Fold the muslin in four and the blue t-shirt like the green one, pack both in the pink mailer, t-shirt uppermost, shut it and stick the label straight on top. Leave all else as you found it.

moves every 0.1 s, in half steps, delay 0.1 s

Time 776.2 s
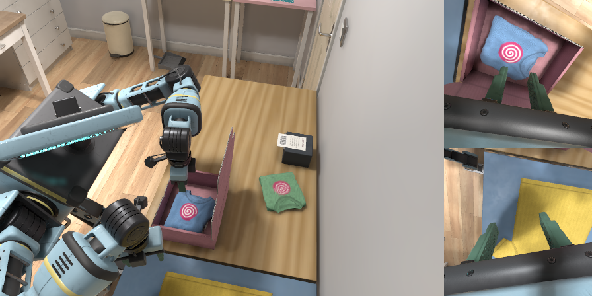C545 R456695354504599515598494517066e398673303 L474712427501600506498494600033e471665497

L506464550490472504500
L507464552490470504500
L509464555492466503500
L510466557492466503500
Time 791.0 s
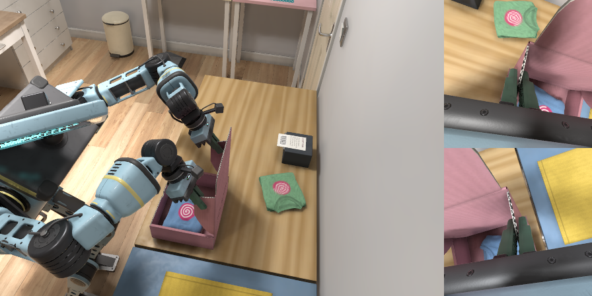C545 R491701397554583484471500404005e416668346 L504702453556583493488500401005e448672528

hold
L502500500
hold
hold
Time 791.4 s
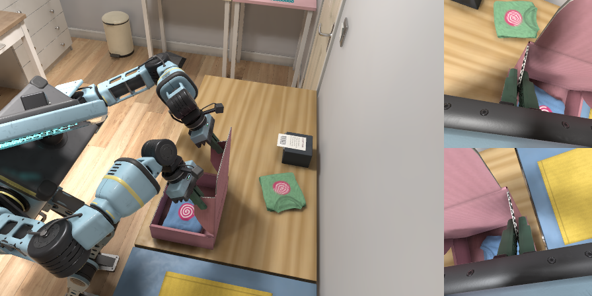C545 R491701397554583484471500404005e415668346 L504702453556583493488500401005e448672527

R500500500500500500497 L500500500500500500497
hold
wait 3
R498500502500500500504 L498500498500500500504
R496500503500500498500 L496500499500500498500
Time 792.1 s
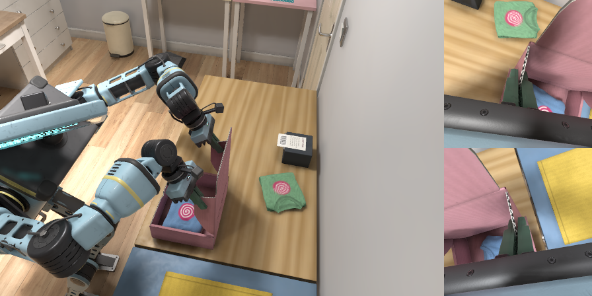C545 R491701397554583484471501404002e415668346 L504702454556583494488500401002e448672528

R494500503497500496500 L494500499499500496500
R494502503497500496500 L492502499499500496500
R492502503499500494500 L492502499499500494500
R491502506499500492500 L492502499499498492500
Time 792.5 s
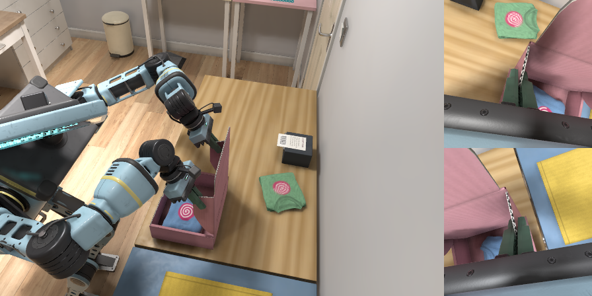C545 R490701397556581483470501405002e415668345 L503702454558581493489500401002e448672529

R491502506499500494500 L490502500499498494500
R491502506497500494500 L490502500499500494500
R490504504497502492500 L490504500499500492500
R490504504499502492500 L490504500499498492500
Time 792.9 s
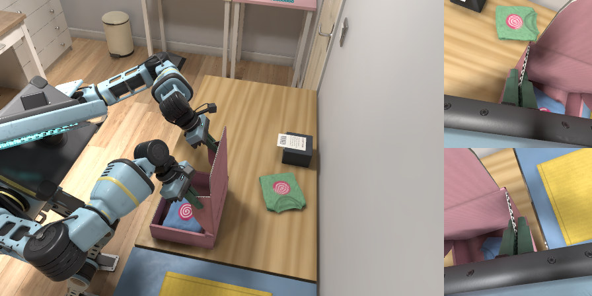C545 R488701398560578482469502405002e414667344 L501703454562578493490499400002e447673530

R490502504499500494500 L490504500499498494500
R493502505499500494500 L490504500499500494500
R491504506497500494500 L490504500499500492500
R491504506497500494500 L490504500497500492500
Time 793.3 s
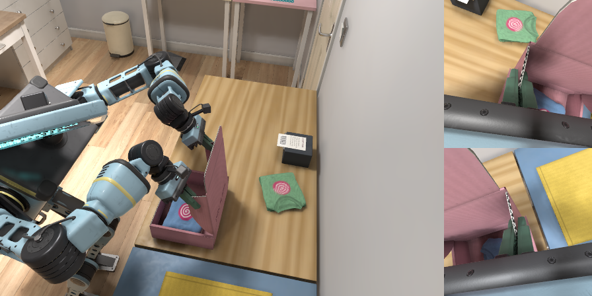C545 R487702398564575480468503405002e413667343 L499703454566574493492499400002e447673532

R491504506499500494500 L490506500497500492500
R491504506499500494500 L490506500499500494500
R491504506499500494500 L492506499499500494500
R490504504499500494500 L492506499499500494500
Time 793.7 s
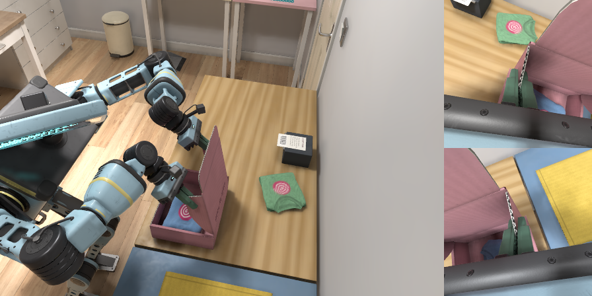C545 R485703399568571479467503406002e413667342 L497704455570571493492497400002e446674534

R490504504499498494500 L492506499499500492500
R490504504499498494500 L492506499499500494500
R491506506497500494500 L492506499499500494500
R493506505497500494500 L490508502499500492500
